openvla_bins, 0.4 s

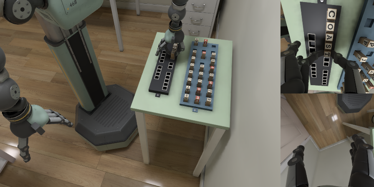R -285 135 636, 7 58 81, 59 -68 44, 126, tips 0 -75 145, 23 74 147, 0 74 147, -23 74 147. L 169 -211 1081, 5 58 81, 96 18 -19, 13, tips 0 16 144, 23 -77 145, 0 -14 146, -23 -79 145. Base. Camera 803, -7 -59 -81

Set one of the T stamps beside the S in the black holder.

128 128 128 128 128 128 255 128 128 128 128 128 128 128 128 128 128 128 128 128 131 131 128 128 128 0 128 128 128 128 128 128 128 128 128 128 128 128 128 128 128
